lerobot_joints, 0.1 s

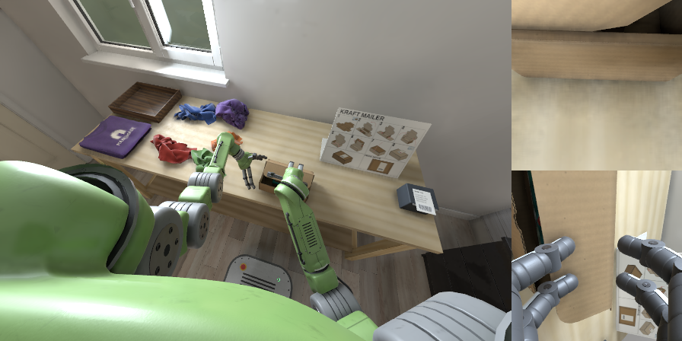R joints -37 -27 49 96 4 -98 65, 498 -16 1006, 69 -2 -72, 72 -3 69, 35, tips 18 -25 147, 18 25 147, -18 25 147, -18 -26 147. L joints 14 25 19 33 76 -110 15, 567 148 833, -2 -67 -74, -100 4 0, 126, tips 19 98 130, 18 -97 132, -18 -97 132, -18 97 132. Torso joints 786. Base. Head 17 57. Camera 100 22 1619, 51 16 -84, 30 -95 0
{"right_j1.pos": -37.4, "right_j2.pos": -27.4, "right_j3.pos": 48.8, "right_j4.pos": 96.1, "right_j5.pos": 3.6, "right_j6.pos": -97.9, "right_j7.pos": 64.6, "right_grip.pos": 27, "right_thumb_x.pos": 18.4, "right_thumb_y.pos": -25.2, "right_thumb_z.pos": 147.0, "right_index_x.pos": 18.4, "right_index_y.pos": 25.4, "right_index_z.pos": 146.7, "right_middle_x.pos": -18.4, "right_middle_y.pos": 25.3, "right_middle_z.pos": 146.7, "right_ring_x.pos": -18.4, "right_ring_y.pos": -25.6, "right_ring_z.pos": 146.5, "left_j1.pos": 13.5, "left_j2.pos": 25.4, "left_j3.pos": 19.0, "left_j4.pos": 32.5, "left_j5.pos": 75.6, "left_j6.pos": -109.8, "left_j7.pos": 14.9, "left_grip.pos": 100, "left_thumb_x.pos": 18.6, "left_thumb_y.pos": 98.0, "left_thumb_z.pos": 129.9, "left_index_x.pos": 18.4, "left_index_y.pos": -97.0, "left_index_z.pos": 132.0, "left_middle_x.pos": -18.4, "left_middle_y.pos": -97.0, "left_middle_z.pos": 132.0, "left_ring_x.pos": -18.4, "left_ring_y.pos": 96.6, "left_ring_z.pos": 132.2, "t1.pos": 785.5, "forward.pos": 0.0, "left.pos": 0.0, "turn_left.pos": 0.0, "pan.pos": 17.3, "tilt.pos": 57.3}

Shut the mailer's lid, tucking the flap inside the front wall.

{"right_j1.pos": -37.5, "right_j2.pos": -27.4, "right_j3.pos": 48.8, "right_j4.pos": 96.2, "right_j5.pos": 3.6, "right_j6.pos": -98.0, "right_j7.pos": 64.6, "right_grip.pos": 29, "right_thumb_x.pos": 18.4, "right_thumb_y.pos": -26.6, "right_thumb_z.pos": 147.2, "right_index_x.pos": 18.4, "right_index_y.pos": 25.8, "right_index_z.pos": 146.7, "right_middle_x.pos": -18.4, "right_middle_y.pos": 24.5, "right_middle_z.pos": 146.6, "right_ring_x.pos": -18.4, "right_ring_y.pos": -25.4, "right_ring_z.pos": 146.7, "left_j1.pos": 11.8, "left_j2.pos": 24.2, "left_j3.pos": 19.4, "left_j4.pos": 33.4, "left_j5.pos": 75.2, "left_j6.pos": -107.9, "left_j7.pos": 15.3, "left_grip.pos": 100, "left_thumb_x.pos": 18.5, "left_thumb_y.pos": 92.2, "left_thumb_z.pos": 134.1, "left_index_x.pos": 18.4, "left_index_y.pos": -91.5, "left_index_z.pos": 135.5, "left_middle_x.pos": -18.4, "left_middle_y.pos": -92.2, "left_middle_z.pos": 135.4, "left_ring_x.pos": -18.4, "left_ring_y.pos": 91.3, "left_ring_z.pos": 135.6, "t1.pos": 785.3, "forward.pos": 0.0, "left.pos": 0.0, "turn_left.pos": 0.0, "pan.pos": 17.3, "tilt.pos": 57.3}
